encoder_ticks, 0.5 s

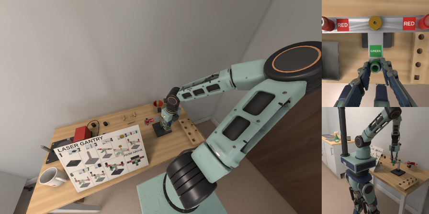R joints -96 -45 -103 138 -67 45 27, 362 -96 183, 12 3 -99, 25 -97 0, 27. Torso joints 446. Base. Camera -5 104 784, 65 -27 -71, -38 -93 0
957,1530,876,3615,1287,2558,2351,27,446,0,0,2048

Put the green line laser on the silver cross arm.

959,1530,876,3615,1287,2558,2350,40,446,0,0,2048
